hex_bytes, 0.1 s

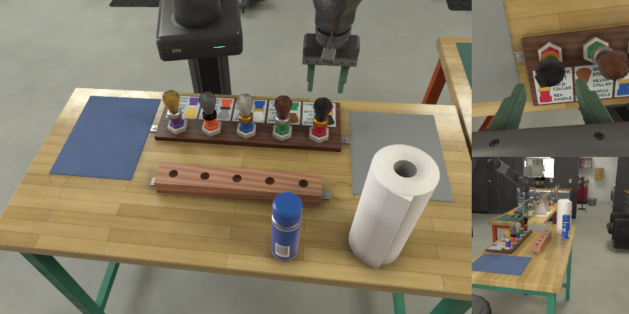R 164 615 706, 0 100 0, -99 0 16, 56. Camera 1566, -5 77 64, 100 6 0

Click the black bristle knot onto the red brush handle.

8018027FC8008008007DD
